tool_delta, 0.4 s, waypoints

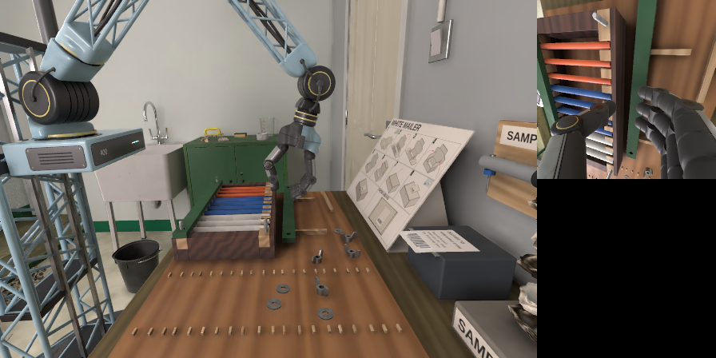R 37 228 738, -29 96 2, 95 30 -5, 33, tips 0 -29 176, 30 27 178, 0 27 178, -30 27 179. Camera 322, -1 27 96, 100 5 0

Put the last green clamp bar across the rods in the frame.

R504516499502500500499t500500500i500500500m500500500r500500500
